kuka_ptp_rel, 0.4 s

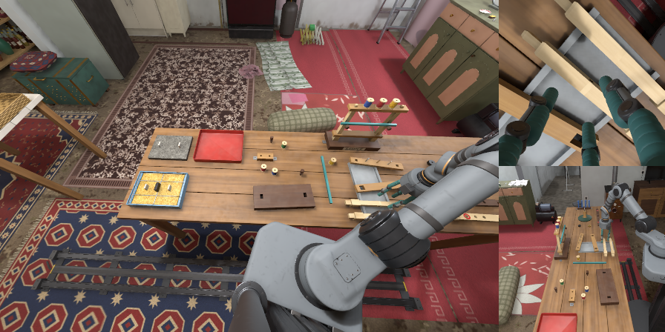R joints 43 -6 49 103 -8 33 -146, 482 -331 91, 0 0 -100, -98 -19 0, 58. Torso joints 836. Base. Camera 5 190 855, 49 17 -86, 32 -95 0

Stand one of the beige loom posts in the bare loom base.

PTP_REL {A1 0.54, A2 -0.33, A3 1.36, A4 -0.98, A5 -0.80, A6 -0.53, A7 -3.42}
